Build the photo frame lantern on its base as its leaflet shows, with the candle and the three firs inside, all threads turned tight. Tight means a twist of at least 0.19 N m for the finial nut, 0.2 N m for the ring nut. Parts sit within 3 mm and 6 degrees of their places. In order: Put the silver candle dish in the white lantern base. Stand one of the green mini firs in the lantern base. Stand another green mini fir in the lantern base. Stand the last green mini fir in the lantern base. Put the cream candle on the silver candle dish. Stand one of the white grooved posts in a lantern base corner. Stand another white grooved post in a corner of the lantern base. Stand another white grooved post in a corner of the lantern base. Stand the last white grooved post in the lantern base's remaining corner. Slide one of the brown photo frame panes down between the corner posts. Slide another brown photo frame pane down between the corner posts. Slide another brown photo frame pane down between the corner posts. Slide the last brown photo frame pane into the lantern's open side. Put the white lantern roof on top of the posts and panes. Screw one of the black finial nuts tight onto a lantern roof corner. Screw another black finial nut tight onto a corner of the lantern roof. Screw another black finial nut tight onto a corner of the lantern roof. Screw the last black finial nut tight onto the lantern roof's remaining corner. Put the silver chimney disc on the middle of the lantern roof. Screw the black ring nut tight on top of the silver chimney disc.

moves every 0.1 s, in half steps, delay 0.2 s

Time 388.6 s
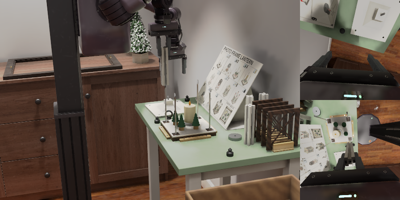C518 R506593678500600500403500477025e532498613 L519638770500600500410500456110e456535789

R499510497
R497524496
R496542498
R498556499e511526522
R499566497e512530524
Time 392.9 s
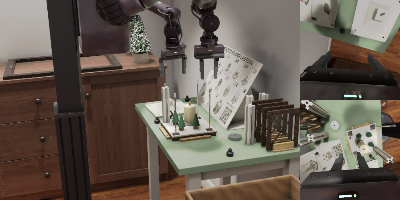C518 R555616663499600500400499497040e538510598 L519638770500600500410500456110e456535789

R595522469501512498500e512538511
R589526468501512498500e512542511
R577526470501512498500e513546518
R556526480e511546517
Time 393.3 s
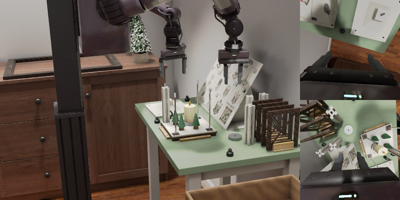C518 R577621656500600500400500506040e540518600 L519638770500600500410500456110e456535789

R527524487499504497500
R507516495
R498504499500500500500
hold
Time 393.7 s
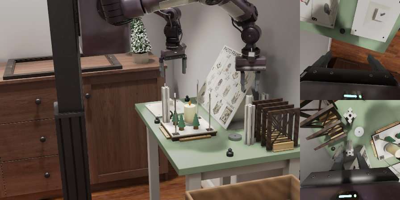C518 R587627652500600500401500511040e541524602 L519638770500600500410500456110e456535789

hold
hold
R499512497
R498526499
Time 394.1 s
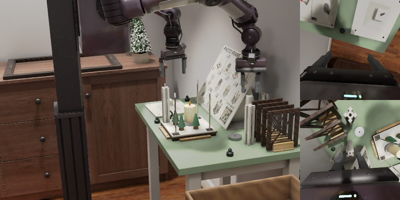C518 R587627652500600500401500511040e541524602 L519638770500600500410500456110e456535789

R496540498
R497546496
R497542496503500499500
R499530497
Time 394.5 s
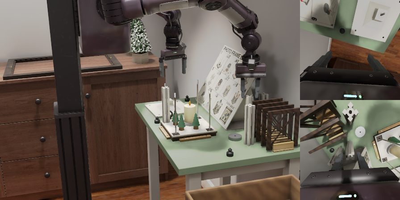C518 R587635653500600500401500511040e542529604 L519638770500600500410500456110e456535789

R497514496
R496502498
hold
R498498499500500500460
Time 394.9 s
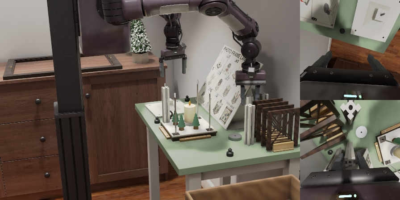C518 R587639653500600501401500511040e542532604 L519638770500600500410500456110e456535789

hold
R497500496
hold
hold
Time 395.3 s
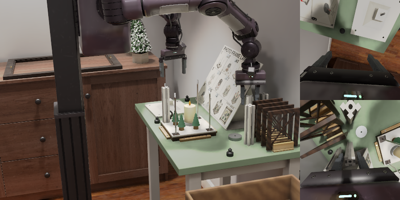C518 R587639653500600501401500511040e542532604 L519638770500600500410500456110e456535789

hold
hold
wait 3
R497484496
R493466496
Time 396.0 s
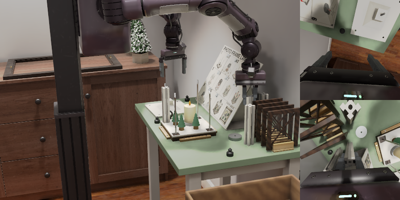C518 R587639653500600501401500511025e542532604 L519638770500600500410500456110e456535789

R474446498500498500500
R455432499500494500500e492452476
R441426501500492500500
R432426505500490500500
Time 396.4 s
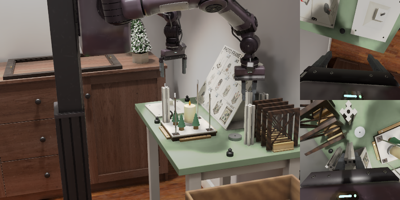C518 R584631653500600501400500509025e541524599 L519638770500600500410500456110e456535789

R431428511500488500500
R431430516499488502500
R432432523499488502500
R432434530500488500500e488460510
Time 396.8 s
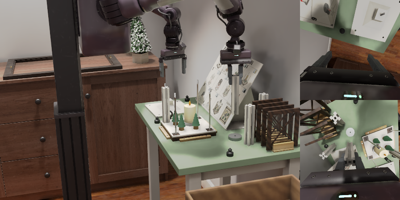C518 R569615655501600501400501501025e538515592 L518638770500600500410500456110e456535789

R435436538500488500500
R438436544499488502500
R443438553501486503500e484452543
R449444559502486501500e482450552
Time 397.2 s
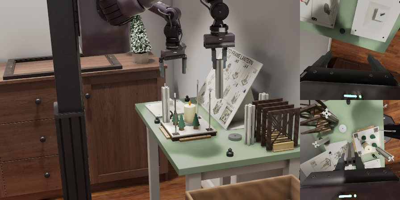C518 R555600662501600500400501492025e535506594 L519638770500600500410500456110e456535789

R454450566500486500500e487466559
R460460572500486500500e490478567
R471478564500490500500
R478496550502492501500
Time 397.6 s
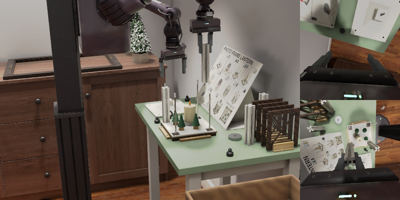C518 R544588676500600500402500481025e532497607 L519638770500600500410500456110e456535789

R488512527
R495520506
R499514497
hold
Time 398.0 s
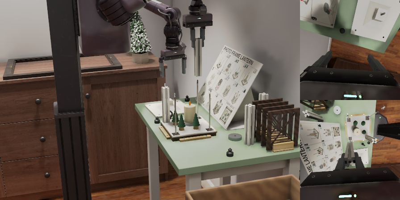C518 R540589686500600500403500476025e532499614 L519638770500600500410500456110e456535789

hold
hold
R496502498
R496506498
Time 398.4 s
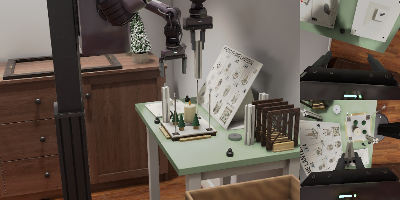C518 R540590686500600501403500477025e532499614 L519638770500600500410500456110e456535789

R497510496
R497510496
R497508496
R497506496
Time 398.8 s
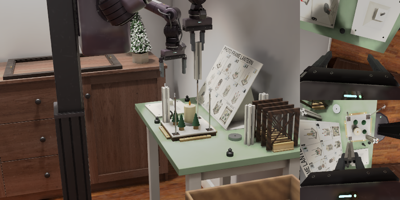C518 R540592686500600501403500477025e533500614 L519638770500600500410500456110e456535789

R497504496
hold
hold
hold
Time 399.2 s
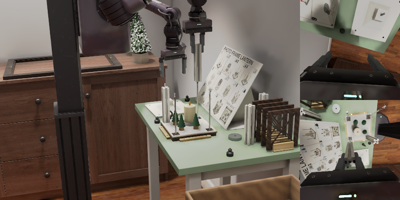C518 R540593686500600501403500477025e533501614 L519638770500600500410500456110e456535789

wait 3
R497498496
hold
hold
R497508496
R497522496
R499542497
R499558497
